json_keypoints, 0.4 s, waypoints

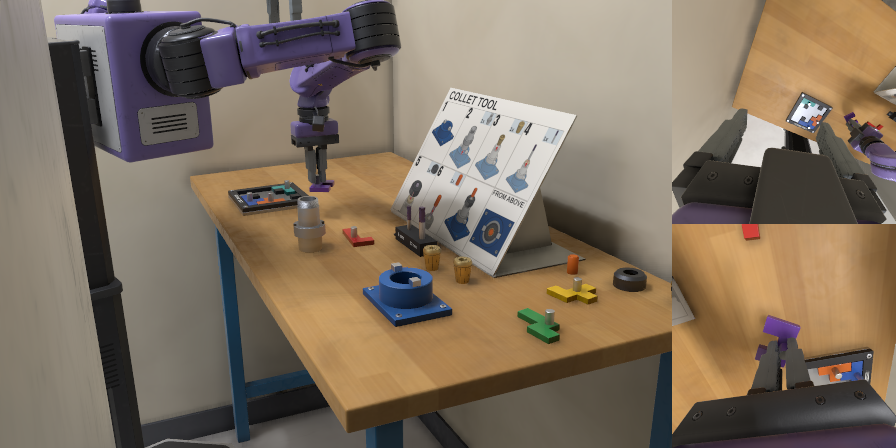R 404 -81 951, 0 -1 -100, -96 29 0, 12. L 542 240 1272, 0 0 -100, 0 -100 0, 94. Base. Camera -405 -1316 1333, 54 78 -32, 81 -58 -4
{"right": {"points": [404.9, -79.8, 1070.6, 419.6, -85.8, 950.5, 389.0, -76.5, 950.6]}, "left": {"points": [541.2, 239.4, 1391.9, 541.7, 182.7, 1271.8, 541.4, 296.7, 1272.0]}, "base": [0.0, 0.0, 0.000]}

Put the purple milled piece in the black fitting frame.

{"right": {"points": [400.5, 44.4, 1064.8, 410.6, 46.5, 944.9, 391.1, 42.1, 944.8]}, "left": {"points": [540.7, 239.7, 1392.3, 541.2, 182.8, 1272.2, 540.9, 296.8, 1272.3]}}
